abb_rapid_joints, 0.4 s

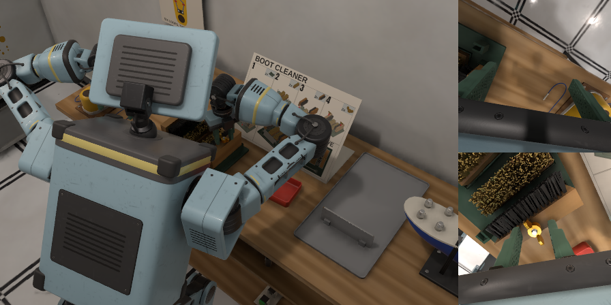R joints 129 28 -84 113 -84 96 35, 445 -76 880, 1 0 -100, 78 -63 0, 39. L joints 152 68 -93 134 -66 99 -112, 359 281 947, -1 0 -100, 0 100 0, 110. Torso joints 290. Base. Camera -525 -587 1955, 62 31 -72, 43 -90 -3
T_ROB_R: MoveAbsJ [128.8,27.5,-83.9,112.7,-83.7,95.7,34.6], vmax, fine, tool0;
T_ROB_R: g_MoveTo 39.4;
T_ROB_L: MoveAbsJ [151.9,67.8,-92.7,133.8,-66.2,99.3,-112.3], vmax, fine, tool0;
T_ROB_L: g_MoveTo 110.0;
Set_torso [290.4];
Set_base [0.0,0.0,0.0];

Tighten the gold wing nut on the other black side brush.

T_ROB_R: MoveAbsJ [129.1,27.8,-83.6,112.0,-83.4,96.0,33.7], vmax, fine, tool0;
T_ROB_R: g_MoveTo 47.6;
